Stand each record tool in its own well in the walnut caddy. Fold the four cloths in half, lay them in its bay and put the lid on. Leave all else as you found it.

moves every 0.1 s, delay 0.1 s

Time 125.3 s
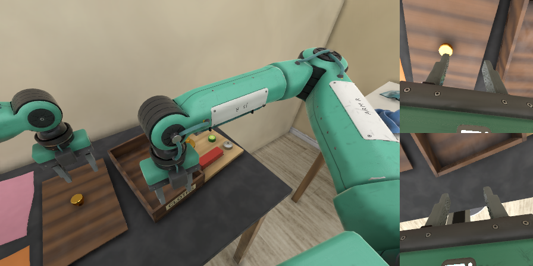C541 R486600305500600500586499551057e570542348 L418605324500600501583500556056e356547256 E480540

R459505474500498500500e445499499
R459505475500498500500e445499495
R460504475500498501500e450500493
R463504477500498501500
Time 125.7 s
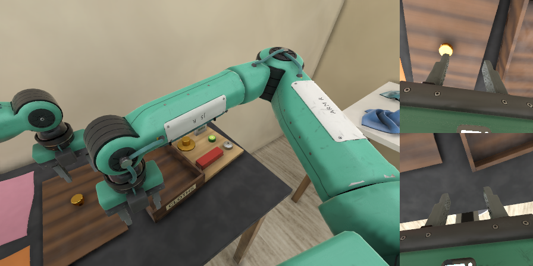C541 R468603295501600501584499554057e546541348 L418605324500600501583500556056e356547256 E480540

R467503479500498501500
R472503482
R477502485499499501500
R483502488
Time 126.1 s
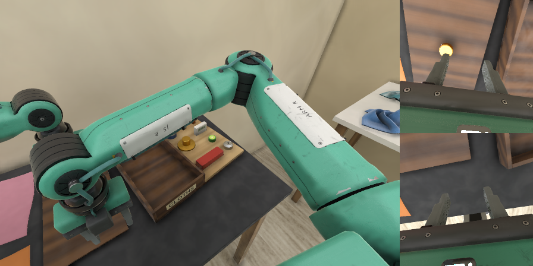C541 R455604287500600501583499556057e528542344 L419605324500600501583500556056e356547256 E480540

R489501492500499500500
R493500495
hold
hold
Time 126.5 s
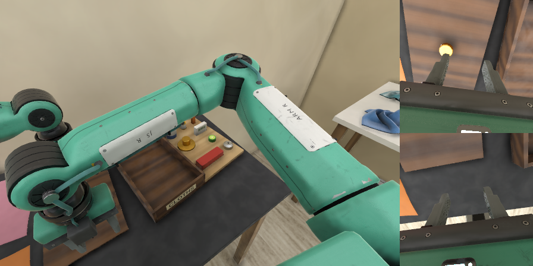C541 R450605284501600500583499556057e522542341 L419605324500600501583500556056e356547256 E480540

hold
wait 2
R502500500 L503499500
hold
hold
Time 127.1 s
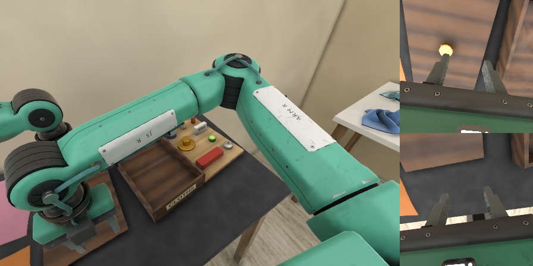C541 R450605284500600500583500556057e522542341 L419605324500600501583500556056e356547257 E480540

hold
hold
B499502500
B495508500
B490518500
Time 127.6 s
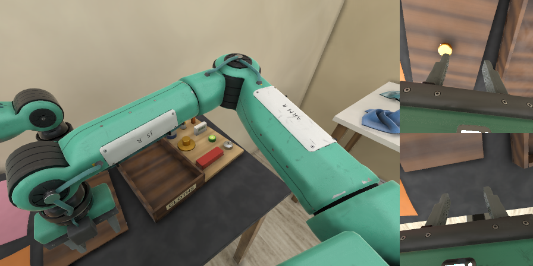C541 R450605284500600500583500556057e522543341 L419605324500600501583500556056e356547257 E480540

B484529500
R499499497 L498499497500500499500 B479539500
B475546499
B472552499
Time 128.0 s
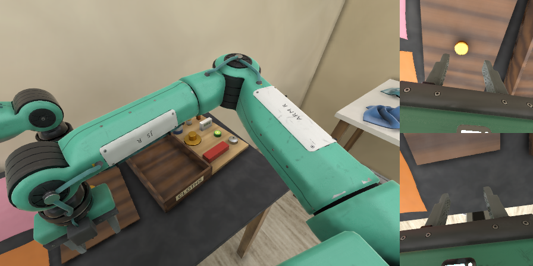C541 R450605284500600500583500556057e521542341 L419605324500600500583500556056e356547256 E480540

B469557500
L501499499 B467559500
B466560500
B467559500
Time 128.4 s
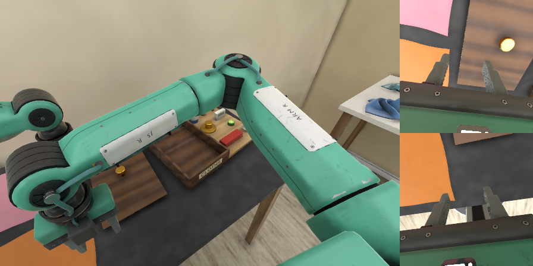C541 R450605284500600500583500556057e522542341 L419605324501600500583499556056e356547256 E480540

B470556500
B472551499
B476545500
B480537500
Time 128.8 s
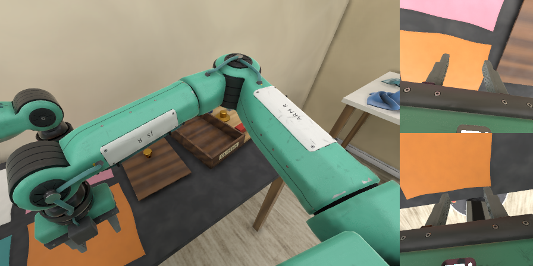C541 R450605285501600500583499556057e522543342 L419605325501600500583499556056e357547257 E480540

B485527500
B490516500
hold
hold
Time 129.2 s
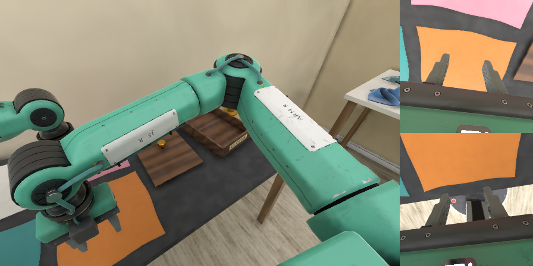C541 R450605285501600500583499556057e523543342 L420605325501600500583499556056e357547258 E480540

hold
hold
hold
hold
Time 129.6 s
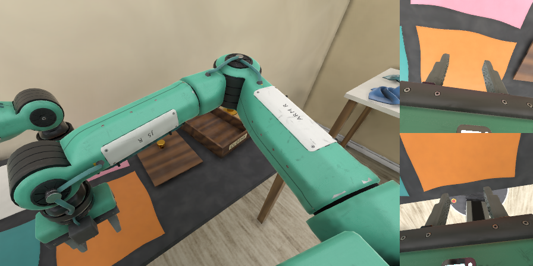C541 R450605285500600500583500556057e522543341 L419605324501600500583499556056e356547256 E480540

hold
hold
E503500
E521503
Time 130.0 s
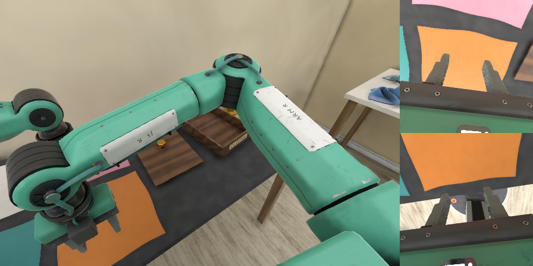C541 R450605285500600500583500556057e522543341 L419605324501600500583499556056e356547257 E480540

E551507
E586512
E611515
E620517
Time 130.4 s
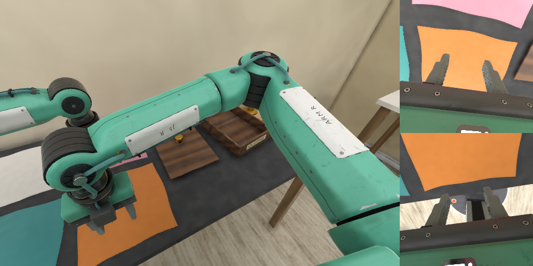C542 R460605292500600500591500542057e540542337 L436605337501600500591499542056e363547280 E489541

E610516
E582512
hold
hold
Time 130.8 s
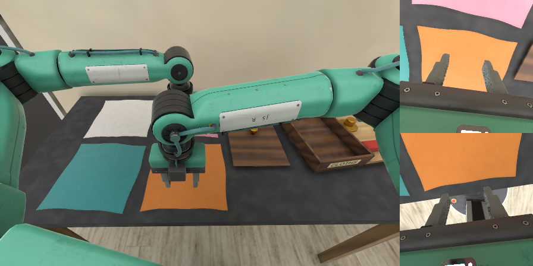C546 R495603305500600500600500497057e586540309 L493603355501600500600499497056e403545337 E516545

hold
hold
hold
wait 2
R500503499 L500503499
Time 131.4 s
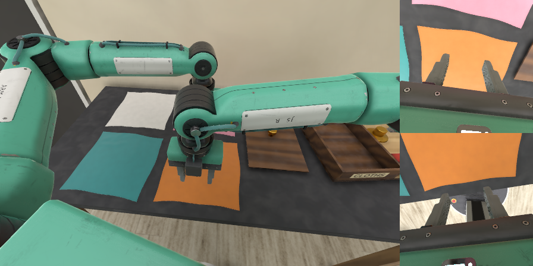C547 R501603305500600500599500490057e592540302 L503603355501600500599499489056e411545345 E520546

R501508499500500500497 L501507499
R501515500 L502515499
R501522500 L503521499500500500497
R501527500 L503526499
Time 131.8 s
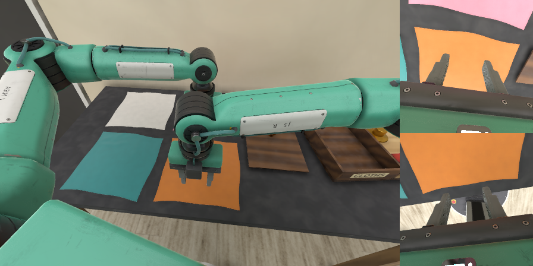C547 R501607306501600500599499490054e592542303 L503608356501600500599499489056e411547345 E520546

R501527501501501501500 L502527499
R502525501 L502525499501501500500
R502523500 L503523499
R501520500 L503519499e505507502
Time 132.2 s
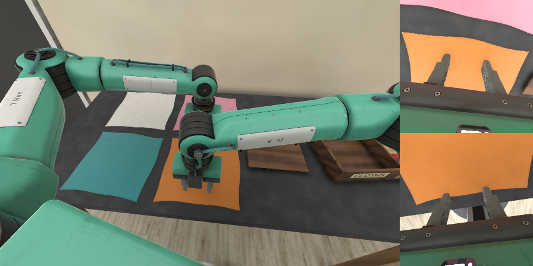C547 R501619306500600500599500489054e592549303 L504619356500600500599500488053e413552346 E520546

R501516500 L502516500
R500512500500501500500 L501512500
R500510500 L501510499500500501500
R501507499 L501506498
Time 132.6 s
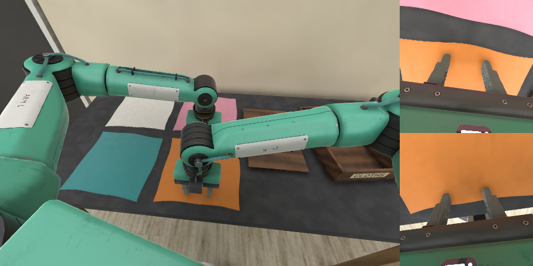C547 R501626307500600500599500488054e592553304 L504626356500600500599500488053e414555346 E520546

R501504499 L501503499
L501501499
hold
L500499499
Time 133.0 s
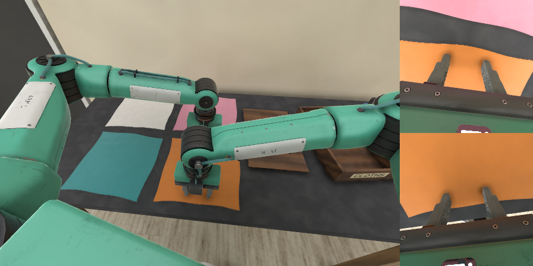C547 R501627307500600500599500488054e592554304 L505627356500600500599500488053e415556347 E520546

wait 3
R501500499
L500500499
R501501498 L500501499
R500501498
R500501499 L501500499
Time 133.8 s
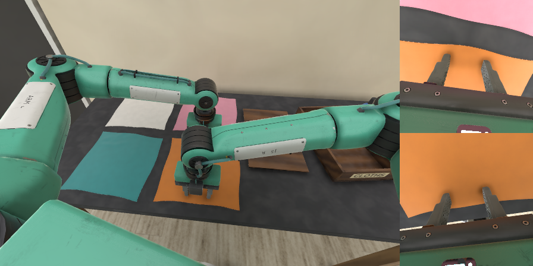C547 R501627307500600500599500488054e592555304 L504628356500600500599500488053e415556346 E520546

hold
hold
hold
L500500498
R501500499
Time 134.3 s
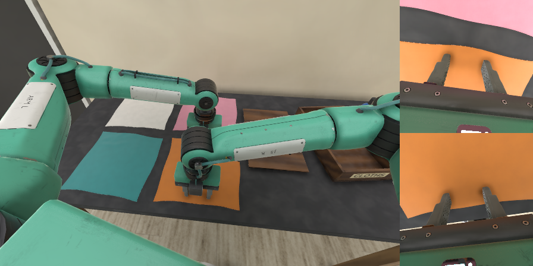C547 R501628307500600500599500488054e592555304 L505628356500600500599500488053e415556347 E520546

L500500499
R500500499 L501500499500500500497
R500500499
hold
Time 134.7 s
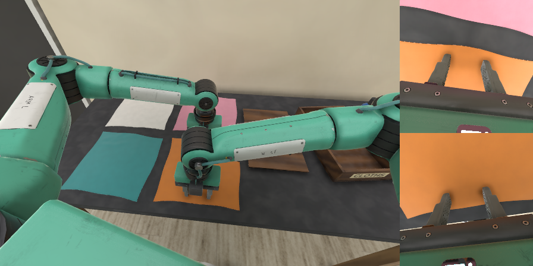C547 R501628307500600500599500488054e592555304 L505628356500600500599500488050e415557347 E520546

L500500499
hold
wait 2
L500500499500500500503
R500500499
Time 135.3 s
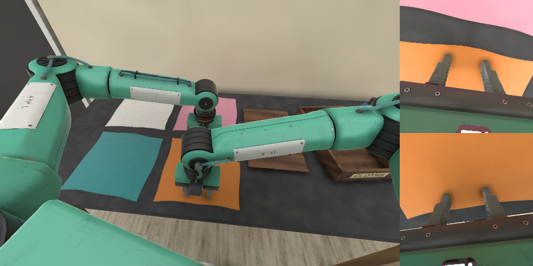C547 R501629307500600500599500488054e592555304 L504628356500600500599500488052e415557347 E520546

R500501499 L500500499500500500497
hold
R501501499500500500497
L501500499
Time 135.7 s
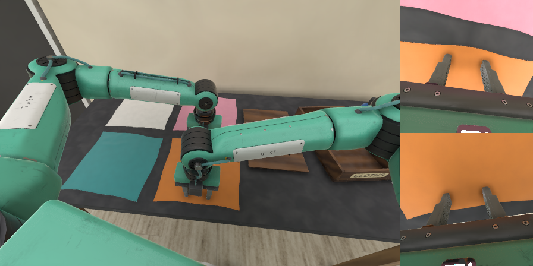C547 R501629307500600500599500488054e592555304 L504628356500600500599500488050e415557347 E520546

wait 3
L501500499500500500503
hold
hold
L500500499500500500497
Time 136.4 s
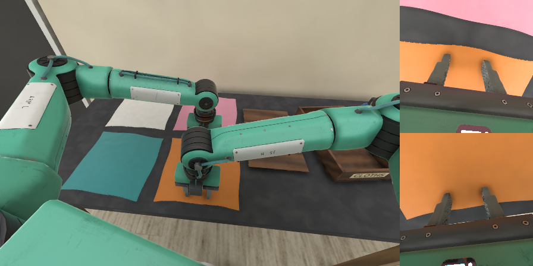C547 R501629307500600500599500488051e592555304 L505628356500600500599500488053e415557347 E520546

R500500499500500501493 L500500499500500500492
hold
hold
hold
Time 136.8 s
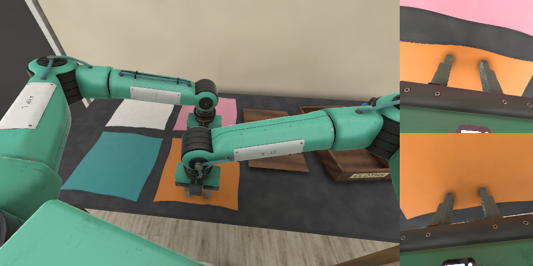C547 R501629307500600500599500488044e592555304 L504628356500600500599500488045e415557347 E520546

R500501499500500500494 L501500499500500500493
hold
hold
hold
